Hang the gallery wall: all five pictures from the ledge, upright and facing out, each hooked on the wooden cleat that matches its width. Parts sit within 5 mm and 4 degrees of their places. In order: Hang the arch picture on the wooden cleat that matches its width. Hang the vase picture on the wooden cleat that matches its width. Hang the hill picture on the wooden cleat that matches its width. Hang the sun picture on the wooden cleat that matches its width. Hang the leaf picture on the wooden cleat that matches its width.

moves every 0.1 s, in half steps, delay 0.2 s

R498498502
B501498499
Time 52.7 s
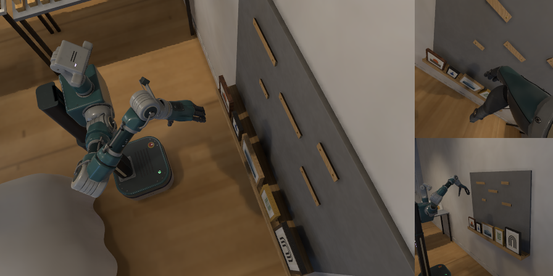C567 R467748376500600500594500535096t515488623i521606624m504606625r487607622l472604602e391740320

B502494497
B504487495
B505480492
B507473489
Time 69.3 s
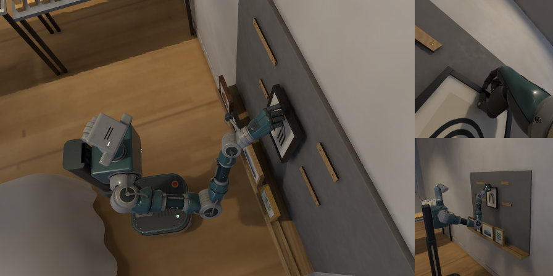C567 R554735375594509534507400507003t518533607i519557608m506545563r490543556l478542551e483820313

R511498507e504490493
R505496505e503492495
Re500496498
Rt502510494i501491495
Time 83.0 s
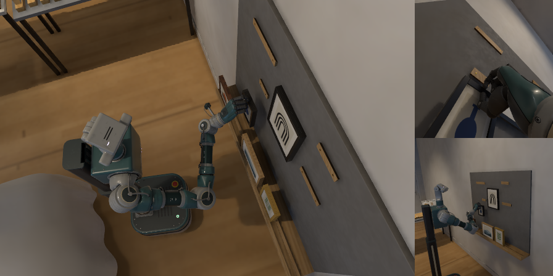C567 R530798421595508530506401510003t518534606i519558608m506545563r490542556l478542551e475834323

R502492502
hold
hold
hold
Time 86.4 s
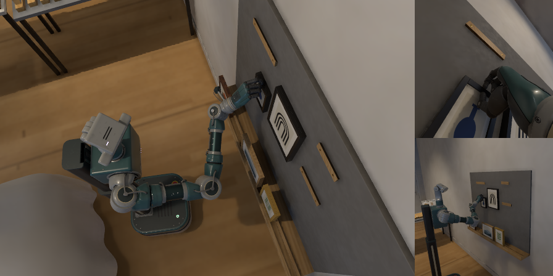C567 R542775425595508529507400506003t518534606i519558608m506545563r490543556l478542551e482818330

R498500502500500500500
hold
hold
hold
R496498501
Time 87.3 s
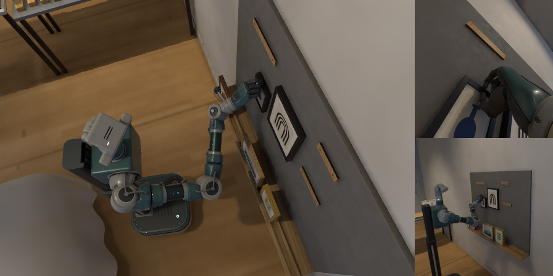C567 R541775425595508529507400506003t518533606i519558608m506545563r490543556l478542551e482818329

Rt501504498i500496498
Rt500499500i500500499
Ri500501500
Rt500498500i500502500
Rt500498500i500503500
Rt500496501i500504500
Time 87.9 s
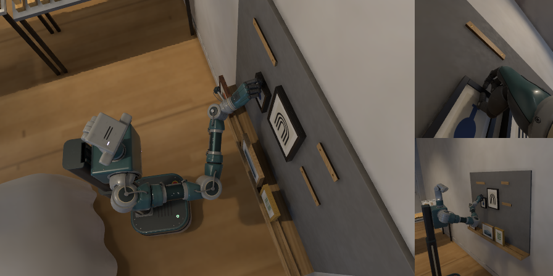C567 R541775425595508529507400506005t518532606i519559608m506545563r490543556l478542551e482818329

Rt499492500i499508500m500499505r500499502l500500502
Rt499492500m500500506r500498506l501498505
Rt499498499i498504499m500500506r500499504l500498503
Rt500502500i499501500m500500506r500497504l501498505
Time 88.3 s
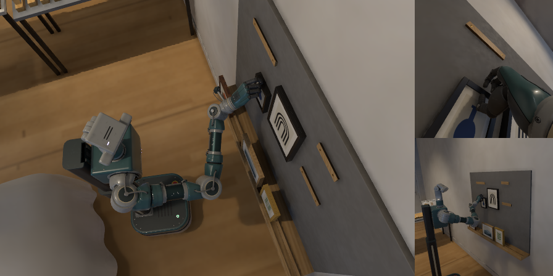C567 R541775425595508529507400506015t517525607i519566608m506544566r490542557l478542552e482818330

Rm500499505r500498504l500499504
hold
hold
R491502496r500501502
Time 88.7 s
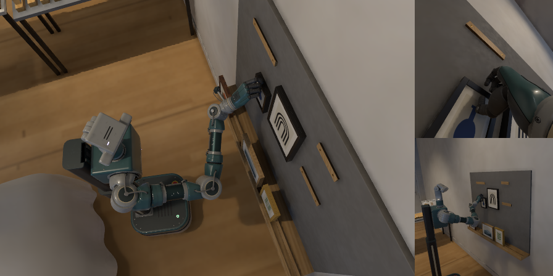C567 R541775425595508529507400506015t517525607i517568608m506544573r490539563l479539558e482818330

R479506491498502500500l501500501
R455514480496502499500
R436520467494500499500
R419526457492498498500e493532447
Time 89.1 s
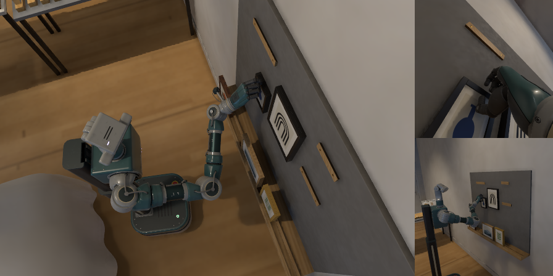C567 R539775424595508528507400506015t517526607i517568608m506544574r490540566l479539559e481821327

R415532450492498498500e492530443
R424548446492498498500e487536438
R441564444493498496500e480542432
R465580445e473544428
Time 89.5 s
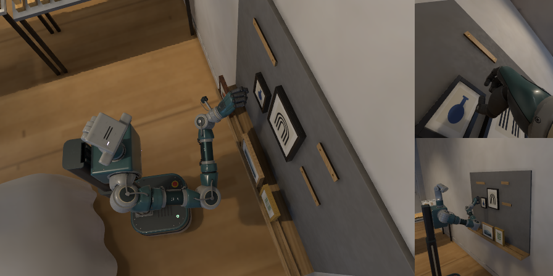C567 R522782415595509529506401511015t517526607i517568608m506544574r490540566l479539560e479828316

R487590446e471540430
R501594449e468534433
R507596450e469530438
R509596451e468526442
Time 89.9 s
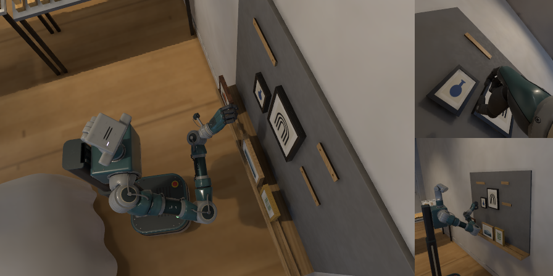C567 R516798403595508530504401514015t517526607i517568608m506544574r490540566l479539560e473836301

R511596451e469522446
R511594451e468516450
R508594453e471514455
R509594451e472514461
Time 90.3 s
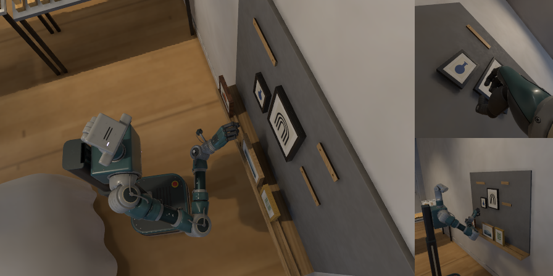C567 R519818392595508530504401514015t517526607i517568608m506544574r490540566l479539560e467841289

R509594451e473512465
R508592453e475510472
R508590455
R507578461
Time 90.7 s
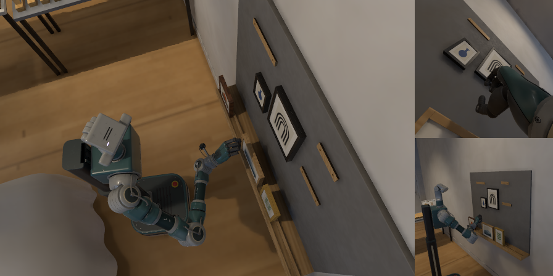C567 R521838382595509530505401514015t517526607i517568608m506544574r490540566l479539560e461843282

R507560469
R506538483
R508522492
R510510500
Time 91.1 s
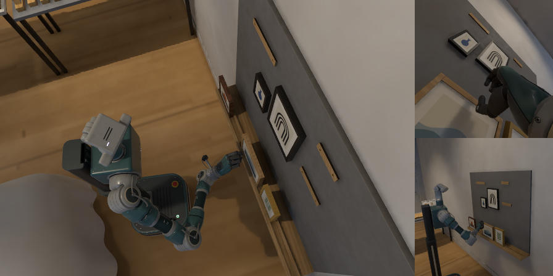C567 R523853374595509530505401514015t517526607i517568608m506544574r490540566l479539560e458845280

R511502505
hold
hold
hold
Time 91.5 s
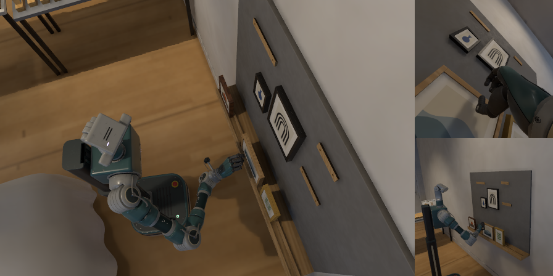C567 R525855373595509530505401514015t517526607i517568608m506544574r490540566l479539560e458845281

hold
R498500502500500498500
R503500503
R511500507
R520500511
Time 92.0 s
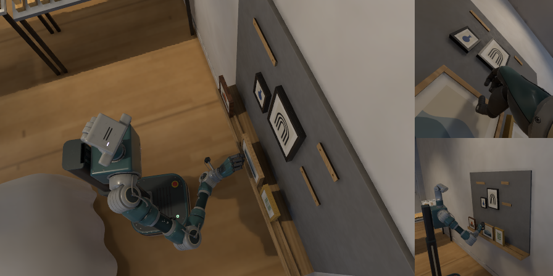C567 R525855373595508530505401514015t517526607i517568608m506544574r490540566l479539560e458845281

R526502512
R528502512
R524500512
R518498510
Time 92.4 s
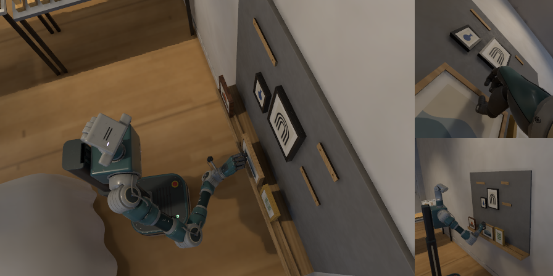C567 R530856375595508530504401514015t517526607i517568608m506544574r490540566l479539560e460845285

R515498507498500500500e512492511
R511498507
hold
hold
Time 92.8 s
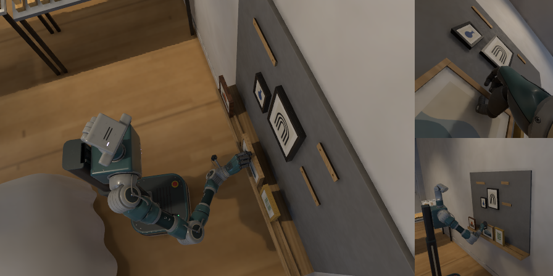C567 R534856377595508530504401514015t517526607i517568608m506544574r490540566l479539560e462844287

hold
hold
Rt500503500i500497500
Rt500505500i500495500
Ri500495500
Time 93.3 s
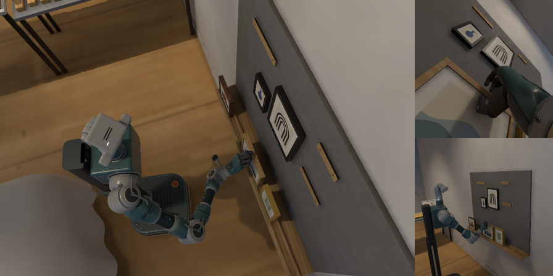C567 R535856377595508530504401514014t517526607i517567608m506544574r490540566l479539560e462844287

Ri501495500
Rt500502500i501495500
Ri501494500
Rt500503500i500494500
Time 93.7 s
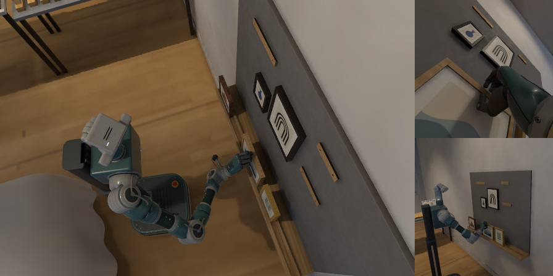C567 R535856377595508530504401514006t517531607i518561608m506543574r490540566l479539560e462844287

Rt500503499i500499499
Rt500501499i500497498
Rt501504497i501494496m500500498r500500498l500500498
Rt501508496i502491495m500500497r500500497
Rt501508496i502491495m500500497r500500497l500500497
Rt501509496i502489495m500500497r500500497
